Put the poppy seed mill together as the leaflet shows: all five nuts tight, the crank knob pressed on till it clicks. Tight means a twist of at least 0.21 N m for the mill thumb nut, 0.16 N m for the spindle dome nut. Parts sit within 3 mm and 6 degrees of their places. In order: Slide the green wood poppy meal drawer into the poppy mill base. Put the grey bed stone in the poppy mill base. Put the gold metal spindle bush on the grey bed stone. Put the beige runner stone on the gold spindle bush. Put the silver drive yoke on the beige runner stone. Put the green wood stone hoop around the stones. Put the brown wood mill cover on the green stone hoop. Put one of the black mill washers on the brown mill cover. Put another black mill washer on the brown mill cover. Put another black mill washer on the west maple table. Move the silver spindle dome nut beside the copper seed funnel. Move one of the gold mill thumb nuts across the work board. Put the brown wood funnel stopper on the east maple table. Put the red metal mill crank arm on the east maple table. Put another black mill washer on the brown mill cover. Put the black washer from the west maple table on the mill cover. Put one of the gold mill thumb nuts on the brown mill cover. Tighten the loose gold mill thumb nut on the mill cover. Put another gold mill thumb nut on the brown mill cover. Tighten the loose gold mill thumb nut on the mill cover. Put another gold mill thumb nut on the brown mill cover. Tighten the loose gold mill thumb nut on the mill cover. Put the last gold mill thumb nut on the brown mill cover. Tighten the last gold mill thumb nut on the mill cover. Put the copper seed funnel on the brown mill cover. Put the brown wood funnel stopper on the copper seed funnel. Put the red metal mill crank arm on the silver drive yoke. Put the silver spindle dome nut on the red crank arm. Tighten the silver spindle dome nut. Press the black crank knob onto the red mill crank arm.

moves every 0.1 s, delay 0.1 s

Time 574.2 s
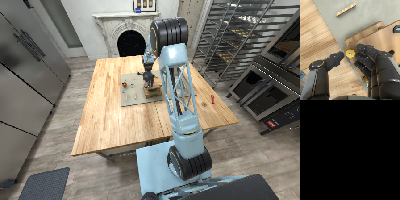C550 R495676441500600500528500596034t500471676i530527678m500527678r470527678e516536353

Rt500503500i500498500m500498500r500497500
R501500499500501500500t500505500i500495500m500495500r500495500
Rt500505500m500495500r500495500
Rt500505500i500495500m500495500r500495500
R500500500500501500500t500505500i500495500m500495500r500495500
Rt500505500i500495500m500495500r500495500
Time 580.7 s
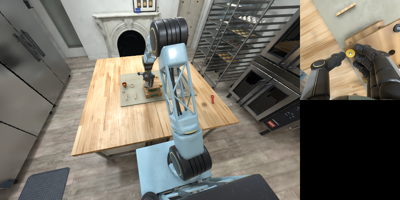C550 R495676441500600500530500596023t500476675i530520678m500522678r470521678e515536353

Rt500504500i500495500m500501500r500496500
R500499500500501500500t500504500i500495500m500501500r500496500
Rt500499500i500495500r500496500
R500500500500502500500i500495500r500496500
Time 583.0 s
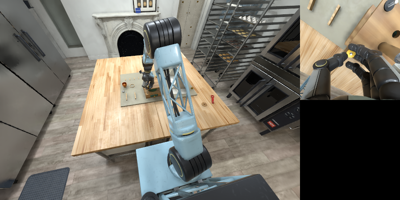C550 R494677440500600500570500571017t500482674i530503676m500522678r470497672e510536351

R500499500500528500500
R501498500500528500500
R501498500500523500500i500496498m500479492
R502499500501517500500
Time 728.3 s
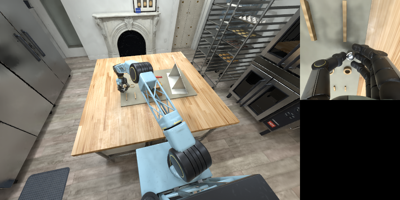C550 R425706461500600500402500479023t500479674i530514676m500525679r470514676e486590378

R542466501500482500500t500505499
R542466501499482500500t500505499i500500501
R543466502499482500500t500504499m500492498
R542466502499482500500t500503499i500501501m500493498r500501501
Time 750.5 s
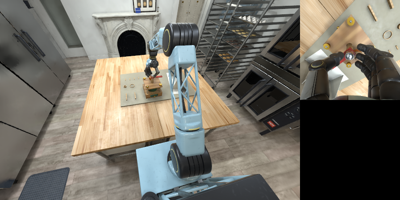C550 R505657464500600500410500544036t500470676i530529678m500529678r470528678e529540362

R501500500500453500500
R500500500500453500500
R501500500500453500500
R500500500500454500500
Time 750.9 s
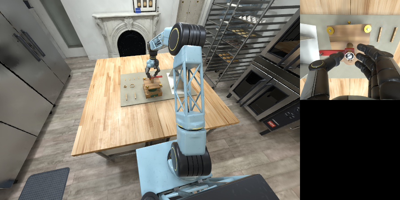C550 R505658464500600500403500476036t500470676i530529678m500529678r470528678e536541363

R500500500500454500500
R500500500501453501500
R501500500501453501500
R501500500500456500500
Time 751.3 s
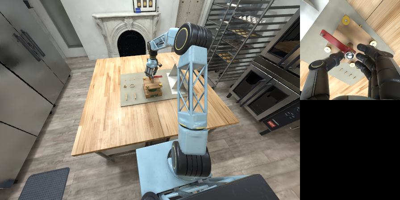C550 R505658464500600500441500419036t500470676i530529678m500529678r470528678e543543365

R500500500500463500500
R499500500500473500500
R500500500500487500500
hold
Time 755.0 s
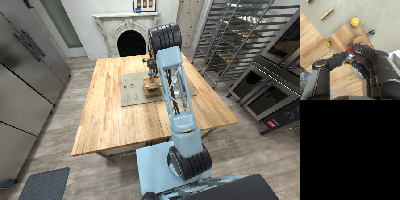C550 R505658464500600500549500587022t500478676i530518677m500523679r470516677e512542359

R499501500499546500500t500503499m500495498
R499500500499546500500t500502500i500502501r500502501
R499500500500546500500m500494499
R499500500500546500500t500502499m500492498
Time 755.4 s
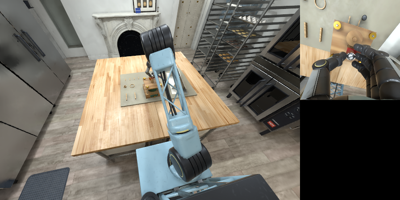C550 R505658464500600500593500537023t500478675i530518677m500524678r470517677e506544358

R499501500500546500500m500494499
R499501500499546500500t500501500
R499500499500546500500
R499501499500544499500e480509498
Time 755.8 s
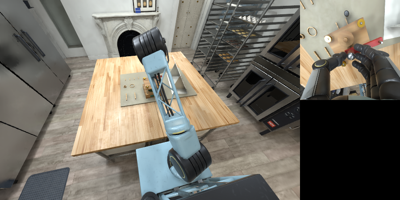C550 R505658464499600500595500470023t500478675i530519678m500525679r470518678e499546357

R499501499500538499500t500500499i500501500r500501500
R499501500500529500500m500495499
R499500500500515500500t500500499
R500500500500505500500t500501500m500494498
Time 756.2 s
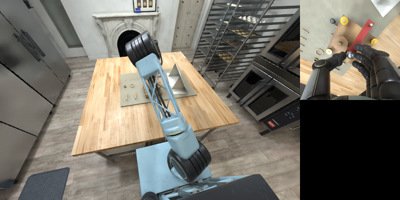C550 R505658464500600500565500424023t500478675i530520678m500524679r470519678e492549356

Rt500504499i500498499m500493497r500498499
Rt500507498i500497499m500491497r500497499
R499500500500499500500t500504499i500498500m500494499r500498500
R499500500500498500500t500501500i500501501m500499500r500501501
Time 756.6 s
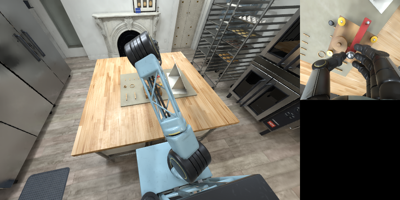C550 R505658464500600500561500421022t500478675i530519677m500524679r470518677e492549356

R499500500500497500500t500498500i500503501m500501500r500503501
R500500499500494500500
R500500499500490500500t500497500i500503500r500503500
R501500498500485500500m500501500
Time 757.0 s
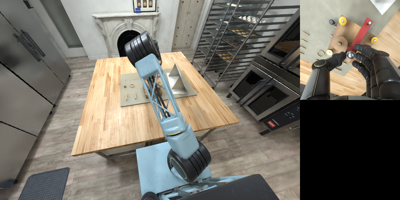C550 R505658464500600500565500424025t500477675i530520678m500526679r470519678e492549356

R501500498500478500500t500495500i500504500m500504500r500504500
R500500497500466500500i500505500r500506500
R501499496500457500500m500501499
R502499496500454500500t500498500
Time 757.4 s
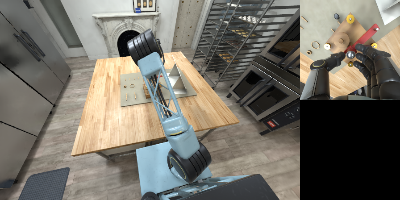C550 R505658463500600500587500450032t500473675i530524678m500528679r470523678e496547356

R501499497500454500500r500502500
R501499498500453500500m500499500
R503500499500453500500
R504500501500453501500
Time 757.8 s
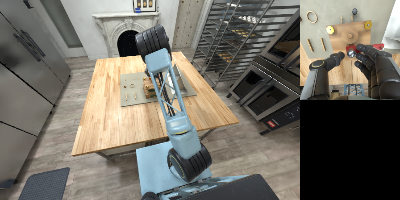C550 R506658461501600500599499517033t500471675i530527678m500528678r470527678e503543356

R504500502500453501500e517497504
R504500502500454500500
R502500502500454500500
R503499503500453500500
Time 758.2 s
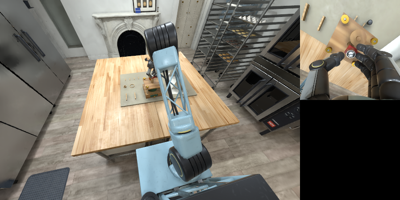C550 R507658462500600500565500576033t500471675i530527678m500527678r470527678e511541357

R503499504500453500500
R502500504500453500500
R500500504500454500500
R500500504500454500500
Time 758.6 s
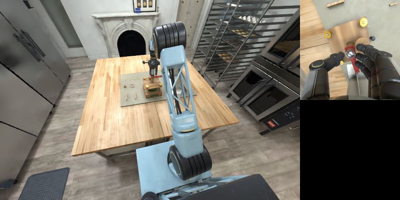C550 R508658463500600500501500600033t500471675i530527678m500527678r470527678e518541360

R500499503500453500500
R499500503500453500500
R498500503500453500500
R497500503500453500500
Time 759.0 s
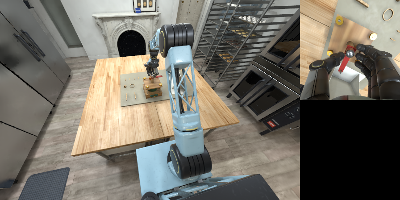C550 R507658465500600500437500578033t500471675i530527678m500527678r470527678e525541362

R497500502500454501500
R497500501500454501500
R497500501500453500500
R497500500500453500500
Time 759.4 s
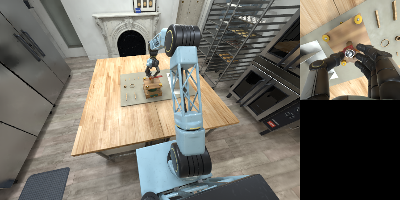C550 R506658466500600500402500520033t500471675i530527678m500527678r470527678e532543364

R497500499501454500500
R497499499501454500500
R497499498500453500500
R497500498500453500500
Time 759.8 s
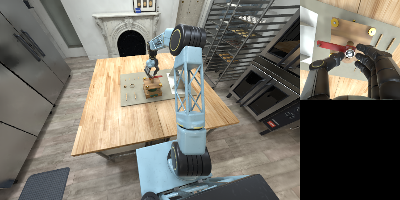C550 R504658466500600500412500452033t500471675i530527678m500527678r470527678e538544365

R498501498500453500500
R498500497500456500500
R499500497500463501500
R499500498500473501500
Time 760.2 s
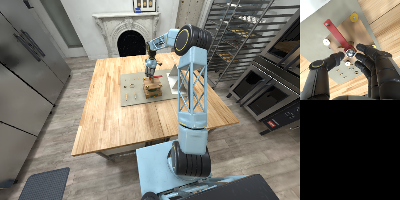C550 R503658465501600500462500407033t500471675i530527678m500527678r470527678e545545367

R500500498500487500500
hold
hold
hold
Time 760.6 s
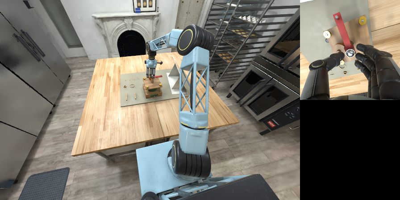C550 R503658464500600500486500401033t500471675i530527678m500527678r470527678e548546367

hold
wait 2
Rt500502500i500497500m500497500r500497500
R501500501t500506500i500493500m500493500r500493500
Rt500509500i500490500m500490500r500490500
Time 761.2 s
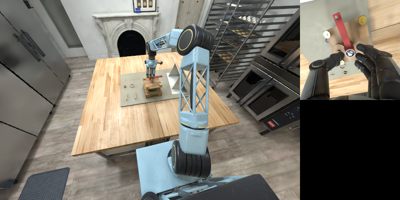C550 R503658464500600500486500401032t500472675i530526678m500527678r470527678e548546367

R501500500500501500500t500509501i500495500m500495500r500495500
Rt500504501i500495500m500500499r500495500
R500500500500501500500t500501500i500499500m500497499r500499500
R500500500t500505497i500497499m500494498r500497499
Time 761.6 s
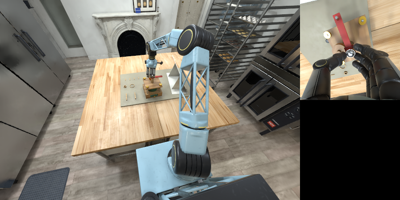C550 R503658464500600500485500401020t500478677i530518678m500522679r470519678e548546367

Rt500509496i500496498m500492498r500496498
R500499500500501500500
Rt500509497i500496499m500491498r500497499
R501499499500502500500
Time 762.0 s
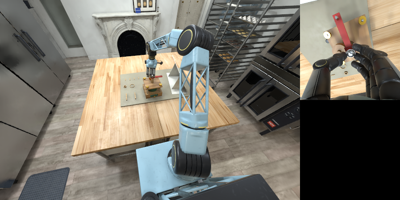C550 R503658464500600500484500401018t500480676i530514677m500521678r470515677e548546367

R501499499500504500500r500498500
R501499500500509500500t500510497
R501499501500515500500t500510496i500499500
R502500501500528500500t500511496i500498500m500490497r500498500
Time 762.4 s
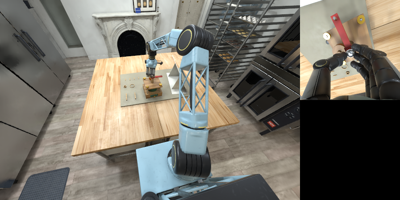C550 R503658465500600500477500403017t500480676i530512676m500520679r470513676e547546367

R502500502500541500500
R503499502500547500500i500498499
R503499501500548500500
R504499501500548500500
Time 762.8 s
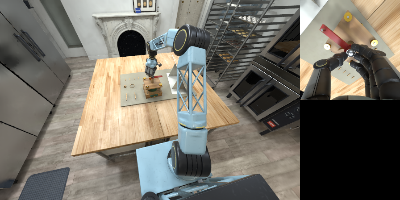C550 R504658466500600500431500427016t500481675i530511677m500520679r470511676e542545366

R503499500499547499500
R503499499499547499500
R503500499500548500500t500509497i500499500
R503499498500548500500
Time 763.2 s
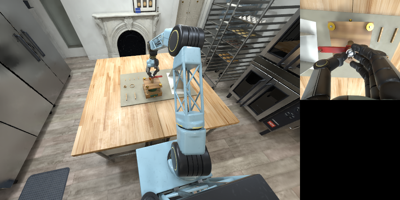C550 R506658466500600500401500488015t500481675i530511676m500520679r470511676e536543365

R502499497500547500500
R501500497500547500500t500508497r500501500
R501499497500548500500
R500500497499548500500m500491498
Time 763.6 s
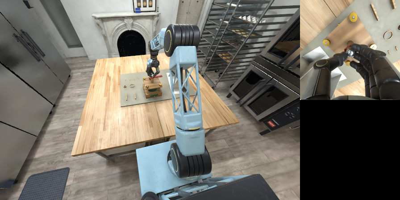C550 R507658466500600500416500554016t500481676i530511677m500520679r470511676e530542363

R499500496499547500500t500507497m500492498e479498494
R499500496500546500500i500501500
R498500496500542499500
R498500497500535499500m500491497
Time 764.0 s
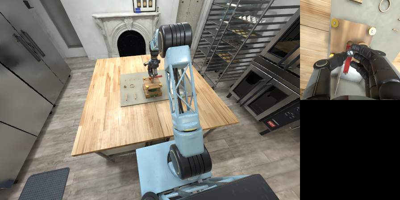C550 R508658464500600500470500595017t500481676i530510676m500520679r470512676e522541361

R498500499500521500500
Rt500508497m500489496
Rt500509497m500488496
Rt500510496i500499500r500499500
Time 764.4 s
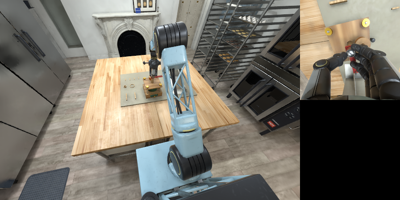C550 R509658463500600500502500600017t500480676i530512676m500521679r470512676e519541360

Rt500511496i500496499
Rm500490497
hold
Rt500510496i500497499
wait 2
Rt500517493i500493497m500487495r500496498
R497500501500501500500t500526488i500488495m500481493r500491496
R497499500500503500500t500527487
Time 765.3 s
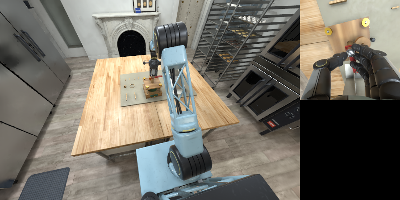C550 R509658463500600500502500600016t500481675i530513677m500520679r470510676e519541360

R497499500500506500500t500527487i500487495m500480493r500494498
R498499500500510500500
R499499500500514500500i500486494
R499499500500514500500t500525487m500480492
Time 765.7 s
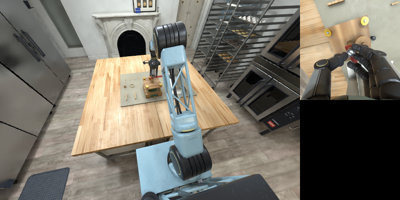C550 R509658463500600500511500599013t500483675i530512677m500519679r470502673e518541359

R499499500500511500500
hold
hold
hold
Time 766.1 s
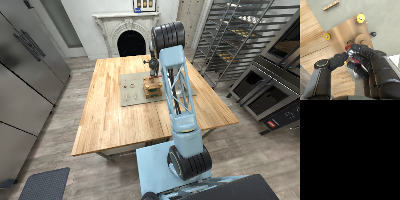C550 R509658462500600500525500597012t500483675i530512677m500519679r470501673e516540359

hold
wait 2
R499499501500508500500
R499499500500514500500
R499499500500511500500
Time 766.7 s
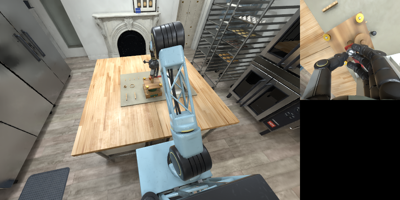C550 R509658462500600500531500595012t500483675i530512677m500519679r470501673e516540359

R500499501
R500499501500502500500
hold
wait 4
R500499501500508500500
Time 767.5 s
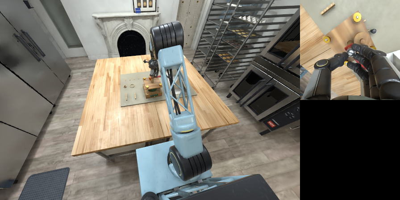C550 R509658462500600500537500593012t500484675i530512677m500519679r470501673e515540358

R499499501500514500500
R500499501500511500500
hold
R501499501
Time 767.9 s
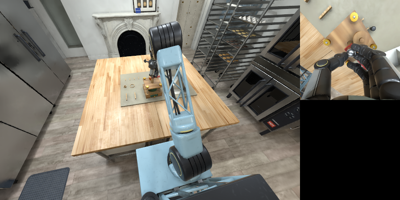C550 R509658462500600500547500588013t500484675i530511676m500520679r470501673e514540358

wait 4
Rt500523489m500478492
hold
hold
Rt500512495i500494497m500489496
Rt500500499i500499500m500499500
Rt500499500i500501500m500501500r500501500
hold
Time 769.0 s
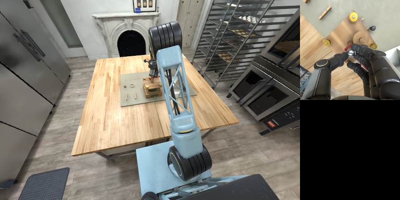C550 R508658462500600500548500588015t500482675i530511676m500521679r470501673e514540358

Rt500500499i500502500m500501500r500502500
Ri500502500
Rt500496500i500506500m500504500r500506501
Rt500491501i500513501m500507499r500517504
Rt500485501i500519501m500508499r500522505
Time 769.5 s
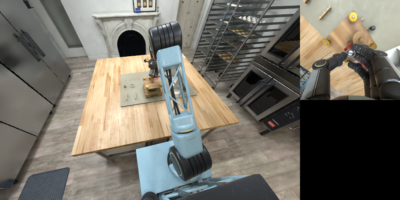C550 R509658462500600500548500587022t500479675i530516677m500524679r470506673e514540358

Ri500517501m500508499r500521504
Rt500493500i500508500m500504499r500514502
Ri500501500
Rr500504500
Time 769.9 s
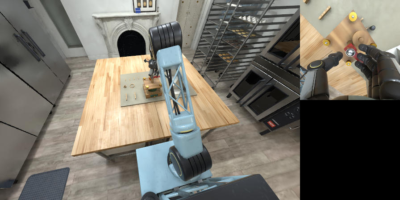C550 R509658462500600500549500587042t500466676i530533678m500532678r470529678e514540358

hold
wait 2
R500490500
R500479502500501500500
R500471512500507500500
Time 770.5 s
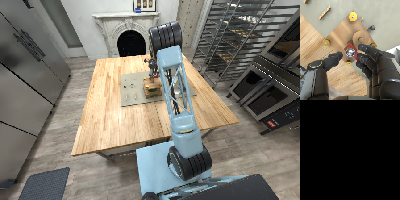C550 R509657462500600500549500587042t500466676i530531678m500532678r470531678e514540357

R499474524500514500500
R497491538500521500500
R497509546500526500500
R497520548499527500500
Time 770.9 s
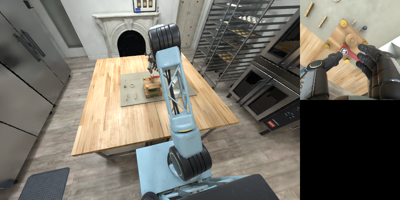C550 R508647472500600500564500577042t500466676i530531678m500532678r470531678e513544362

R497523547500526500500e505554540
R497523542501524500500e515550537
R499524538501522501500e519550534
R500529532501519501500e516549529
